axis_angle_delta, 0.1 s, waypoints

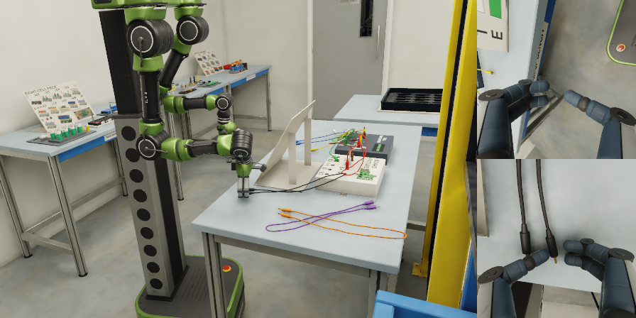R 349 -192 862, -4 -4 -100, 12 -99 3, 18, tips 0 -18 130, 12 17 130, -12 18 131. L 256 219 901, 54 0 -84, -84 0 -54, 20, tips 0 19 130, 12 -18 131, -12 -18 131. Base. Camera 629 -1438 1505, -21 91 -36, 98 20 -7

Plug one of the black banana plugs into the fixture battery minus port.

right position: 1.2 0.1 -0.1; rotation: 0.00 0.01 1.00 3.6; gripper: 1.8; thumb: 0.0 0.0 0.0; index: 0.0 0.0 0.0; middle: 0.0 0.0 0.0
left position: 0.1 0.0 0.0; rotation: -0.45 -0.64 0.62 0.4; gripper: 2.0; thumb: 0.0 0.1 0.0; index: 0.0 0.0 0.0; middle: 0.0 0.0 0.0
base: 0.0 0.0 0.0
